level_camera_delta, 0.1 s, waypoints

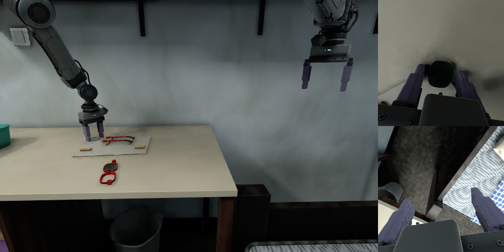R 432 62 629, 0 100 0, 70 0 -71, 94. L -446 305 848, 0 100 0, 61 0 80, 52. Base. Camera 323, 0 29 96, 100 1 0

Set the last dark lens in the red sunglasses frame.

R500500500 L500500500500500500498 B501500500
